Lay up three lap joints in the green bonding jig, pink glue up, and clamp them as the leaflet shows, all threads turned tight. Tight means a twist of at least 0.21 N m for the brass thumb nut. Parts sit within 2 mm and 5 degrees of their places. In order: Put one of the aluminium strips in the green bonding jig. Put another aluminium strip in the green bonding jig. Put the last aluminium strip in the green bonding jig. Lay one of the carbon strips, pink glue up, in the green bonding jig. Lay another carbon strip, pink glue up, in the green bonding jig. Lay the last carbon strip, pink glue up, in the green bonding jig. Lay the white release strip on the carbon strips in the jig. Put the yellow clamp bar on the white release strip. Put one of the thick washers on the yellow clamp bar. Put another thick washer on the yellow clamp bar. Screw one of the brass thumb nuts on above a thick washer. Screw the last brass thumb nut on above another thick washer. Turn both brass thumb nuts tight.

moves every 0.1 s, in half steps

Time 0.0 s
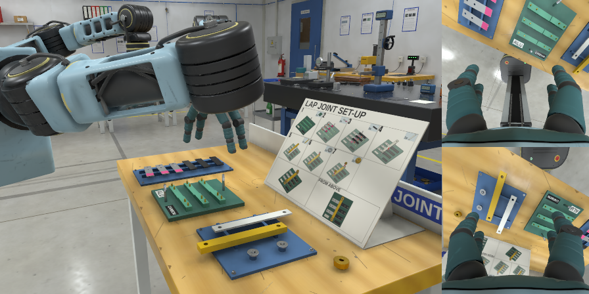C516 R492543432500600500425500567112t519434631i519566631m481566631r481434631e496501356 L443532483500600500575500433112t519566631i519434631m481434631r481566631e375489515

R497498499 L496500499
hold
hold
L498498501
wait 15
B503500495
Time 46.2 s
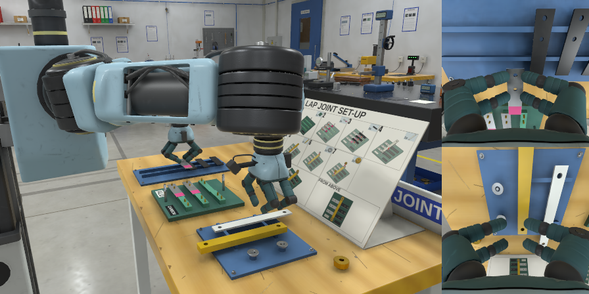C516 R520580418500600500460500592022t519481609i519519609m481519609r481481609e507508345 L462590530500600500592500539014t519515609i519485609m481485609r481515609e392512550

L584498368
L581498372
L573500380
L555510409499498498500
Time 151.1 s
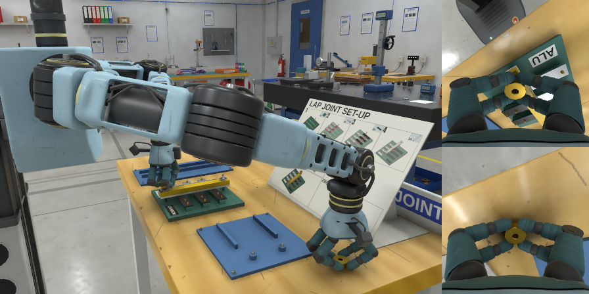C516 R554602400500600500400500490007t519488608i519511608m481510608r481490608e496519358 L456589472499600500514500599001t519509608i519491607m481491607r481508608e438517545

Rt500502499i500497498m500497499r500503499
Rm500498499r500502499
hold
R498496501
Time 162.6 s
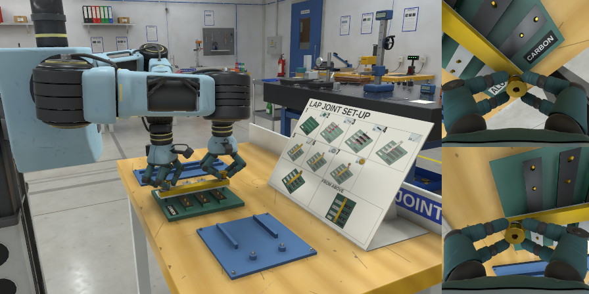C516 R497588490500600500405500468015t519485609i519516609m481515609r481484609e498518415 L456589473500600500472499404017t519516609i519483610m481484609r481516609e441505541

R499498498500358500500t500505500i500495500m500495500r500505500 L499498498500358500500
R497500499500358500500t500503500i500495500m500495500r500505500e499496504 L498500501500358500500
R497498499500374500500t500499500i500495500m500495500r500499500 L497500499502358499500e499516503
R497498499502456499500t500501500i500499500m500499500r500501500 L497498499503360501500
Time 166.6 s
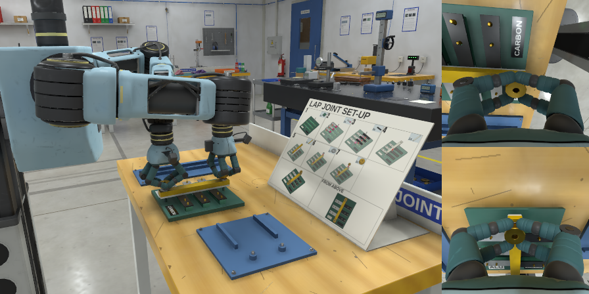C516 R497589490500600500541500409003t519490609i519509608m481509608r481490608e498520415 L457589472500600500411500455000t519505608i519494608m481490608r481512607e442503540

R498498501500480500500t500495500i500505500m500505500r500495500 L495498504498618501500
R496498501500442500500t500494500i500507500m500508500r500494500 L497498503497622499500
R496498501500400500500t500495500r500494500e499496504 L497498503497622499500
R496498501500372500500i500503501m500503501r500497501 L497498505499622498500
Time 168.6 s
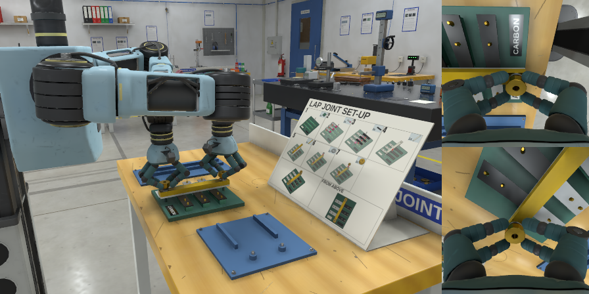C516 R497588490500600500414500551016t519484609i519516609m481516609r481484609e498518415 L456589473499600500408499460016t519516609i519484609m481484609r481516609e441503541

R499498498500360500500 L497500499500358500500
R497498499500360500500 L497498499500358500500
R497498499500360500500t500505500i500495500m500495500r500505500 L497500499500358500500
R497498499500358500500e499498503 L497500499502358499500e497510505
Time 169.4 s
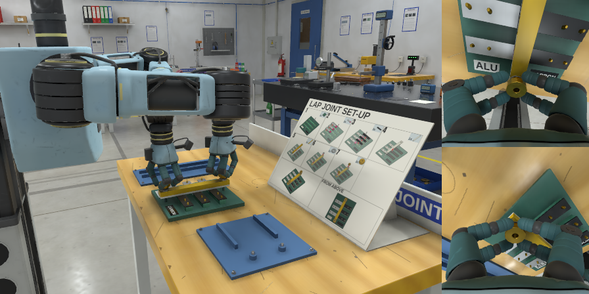C516 R497588490500600499462499407004t519491609i519511609m481510609r481489610e498518415 L456589473500600499555500416016t519516609i519484609m481484609r481516609e440507543

R497500499502548499500t500501498i500496496m500496496r500504496e501496502 L497500499500358500500
R497500499502614499500t500502498 L497500499502358499500e499514503
R497498499500638500500i500496497m500496497r500504497 L497498499503360501500
R497498499500642500500 L497498499501360502500
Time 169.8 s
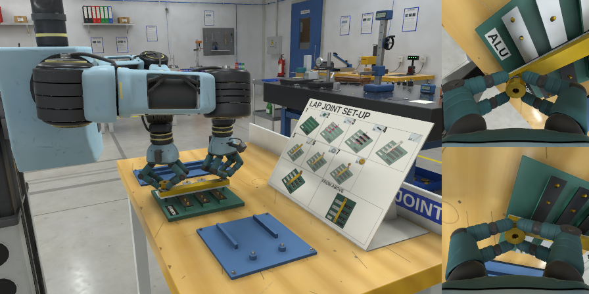C516 R497589490500600500425500434003t519490608i519509608m481509608r481491608e498517415 L456589473500600500599500488016t519516609i519484609m481484609r481516609e440510543

R497498499500642500500t500504498i500496498m500495497r500505497 L497500499500358500500t500495500i500505500m500505500r500495500e497516503
R497498499499642498500 L499500498500358500500
R497496499500642500500e499498504 L499500498502358499500t500495500i500505500m500499500r500495500
R497496499500642500500i500496498 L499500498500360500500t500495500i500505500m500498500r500502500
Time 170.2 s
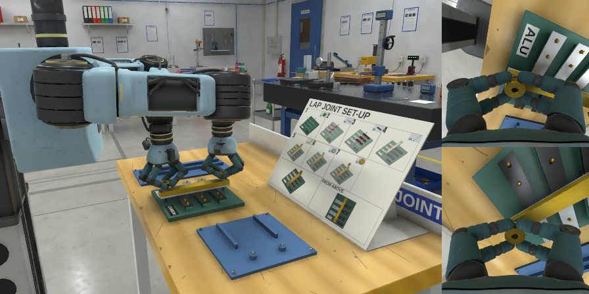C516 R497589490500600500401500515002t519491608i519509608m481508608r481491608e498518415 L456589473500600500573500568007t519511609i519488609m481486610r481512609e439513544

R497496499500644500500r500505498 L498500501500374500500t500495500i500505500r500503500
R497498499500644500500 L497500499500454500500t500495500i500505500
R497498499500642500500e499502503 L497498499500544500500t500501500i500505500e503490495
R497498499500642500500 L499498498500610500500t500500499i500501499m500503498r500497499
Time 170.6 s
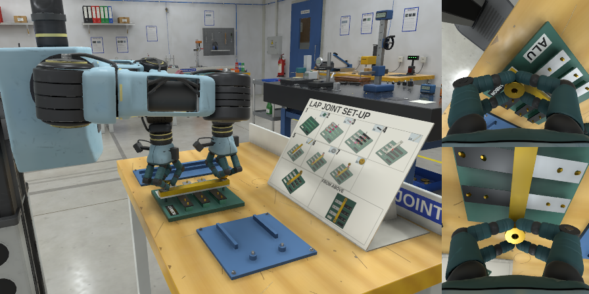C516 R497589490500600500448500586001t519491608i519508608m481508608r481492608e498518415 L456589473500600500543500590000t519507609i519493609m481484610r481515609e439515544

R497498499500642500500 L499500498500634500500t500497498i500504497m500507497r500493497
R497498499500642500500e500498500 L500500500500638500500t500495496i500505495m500508495r500491495
R497498499500642500500 L499500498500638500500t500496497r500493496
R497498499500642500500 L497498499500638500500t500496498i500506496m500506497e506478492
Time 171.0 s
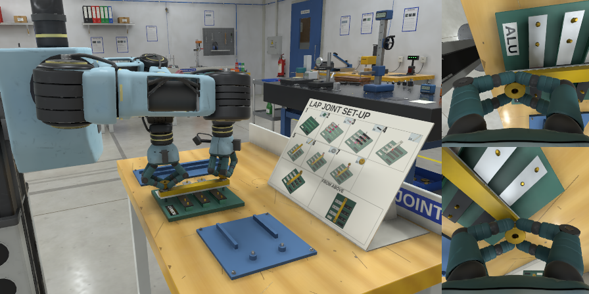C516 R497589490500600500532500595001t519491608i519508608m481508608r481492608e498518415 L456589473500600500596500530000t519506608i519493608m481488608r481511608e439512544

R497498499500644500500 L497498499500638500500
R497498499500644500500 L497498499500638500500
R497498499499644498500e498502501 L497498499498638501500
R497498499499642498500 L496498499498638501500r500494497
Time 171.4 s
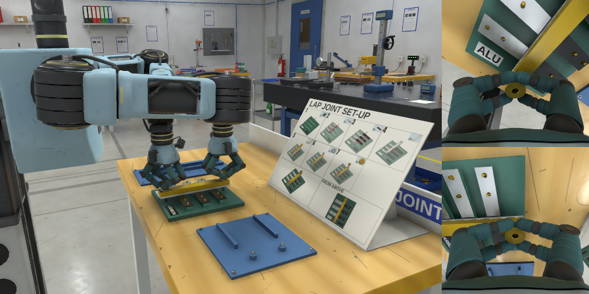C516 R497589490500600500594500535001t519491608i519508608m481509608r481492608e498519415 L456589473499600500585501448000t519505608i519493609m481489608r481511608e440509543

R497498499499642498500e499496503 L496498499499640498500
R497498499500642500500 L496498499499640498500
R497498499500642500500 L496498501499638498500i500506496
R497498499500642500500 L496498501500638500500e501482497
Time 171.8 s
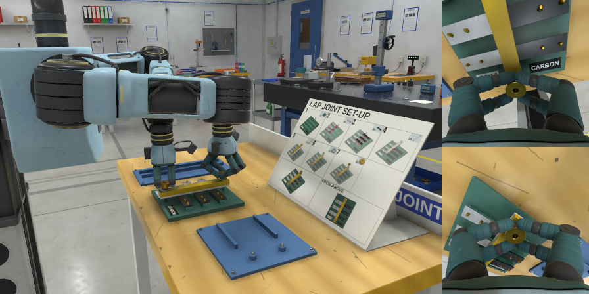C516 R497589490499600500581500442001t519491608i519508608m481509608r481492608e498519415 L457589472500600500507500400000t519506609i519493609m481489608r481511609e441506542

R497498499499636498500 L496498501500638500500
R497498499499594498500 L494500502498638501500
R497498499499548498500 L494500502498630501500
L495498504500592500500
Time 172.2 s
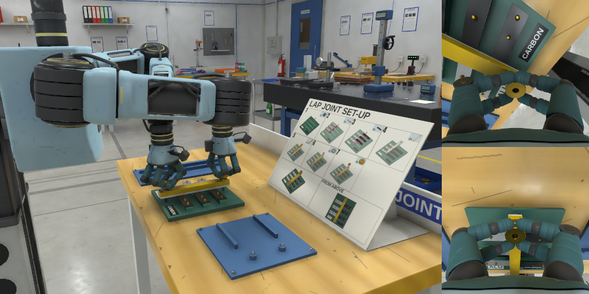C516 R497589490500600500541500409001t519491608i519508608m481509608r481492608e498520415 L457589472499600500432499427000t519506609i519493609m481490608r481510608e441504541

hold
hold
hold
hold
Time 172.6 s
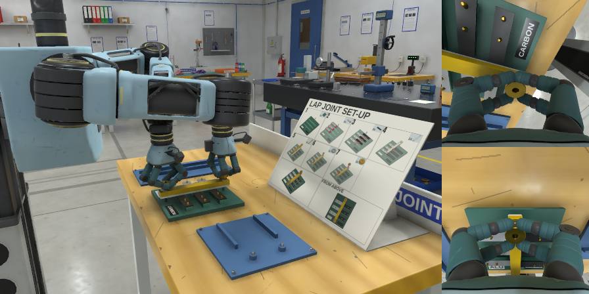C516 R497589490500600500541500409001t519491608i519508608m481509608r481492608e498520415 L456589472500600500423500436000t519506609i519493609m481490608r481510608e442503540

Rt500502499i500498499m500498499r500502498 L497500503498542501500
R497498499500496500500t500499500i500499500m500500499r500501500 L497500503498584501500e498490501
R497498499500492500500t500498500i500502500m500502500r500498500 L497498503497614499500
R497498499500480500500t500496500i500504500m500504500r500496500 L497498503499620498500
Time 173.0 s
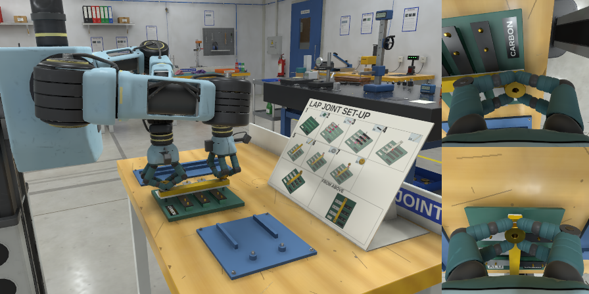C516 R497589490500600500543500410005t519489609i519510609m481510608r481490609e498520415 L456589472500600500402500479000t519506609i519493609m481490608r481510608e442502540

R498500501500442500500t500494500i500507500m500506500r500493500e500492500 L497500505499622498500
R498500501500400500500t500494500i500507500m500507500r500493500 L497500505500622500500
R498498501500372500500t500495500m500504500 L497500505500622500500
R498498501500362500500t500499500i500502500r500498500 L499498504500622500500
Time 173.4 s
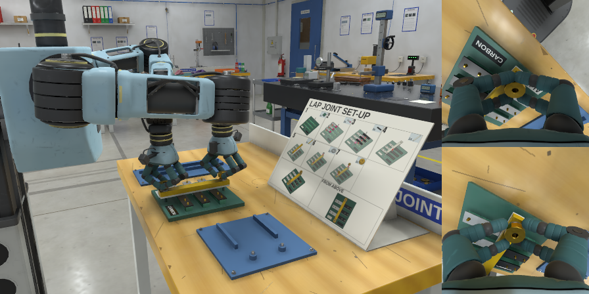C516 R497589490500600500586500449018t519482609i519517609m481516608r481483609e498520415 L456589472500600500414500552000t519505609i519493609m481489608r481510608e442501539

R498498501501358502500r500501500e500496500 L499498504498622501500e499488496
R498500501501358502500i500499500r500501500 L499500504498616501500m500505497
R498500501500358500500 L499500503500580500500t500500499i500503497m500502498r500498498
R498500501500360500500e499496504 Lt500506500i500496499m500498500r500503500
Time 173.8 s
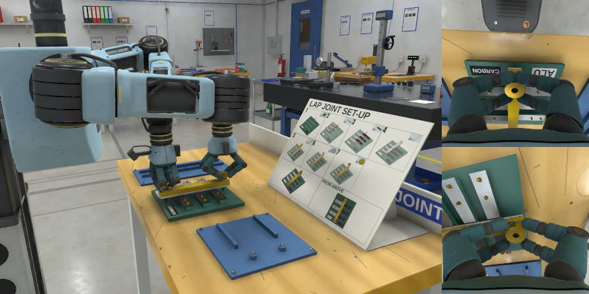C516 R497589490500600500594500534017t519483609i519516609m481516608r481484609e498519415 L456589472500600500460500592000t519506609i519493609m481489608r481510608e442499539

R498500501500360500500 L501498502500506500500t500510501i500492500m500495501r500506501
R498498501500360500500 L501498502500482500500t500510501i500491501m500495501r500506501
R497498499500358500500e500496500 L498498501500442500500i500492501m500496501
R499498498500358500500 L498500501500400500500t500502500r500502500
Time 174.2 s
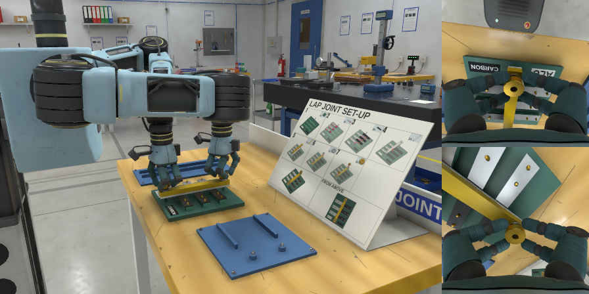C516 R497589490500600500545500589017t519483609i519516609m481516608r481484609e498519415 L456589473500600500450500587016t519516609i519484609m481484609r481516609e442499539

R499498498500358500500 L497500499500370500500i500497500m500499500
R499498498500360500500e499496504 L499500498500360500500i500500499
R497498499500360500500 L499500498500358500500i500502500
R497500499500360500500 L499500498502360499500i500502500m500501500
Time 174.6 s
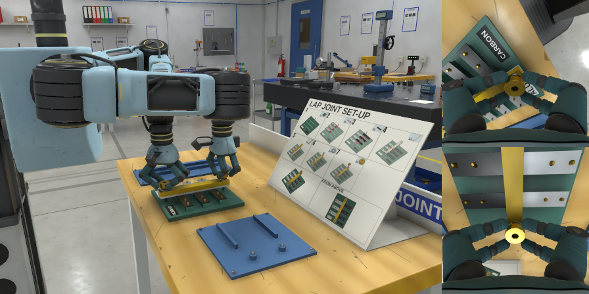C516 R497589490500600500452500588017t519483609i519516609m481516608r481484609e498518415 L456589473499600500401500512017t519516609i519483609m481483609r481516609e441501540

R497500499500360500500 L497498499502360499500e500508500
R499500498500358500500 L497498499500360500500
R499498498500358500500e499494504 L497498499500358500500
R499498498500358500500 L497500499500358500500
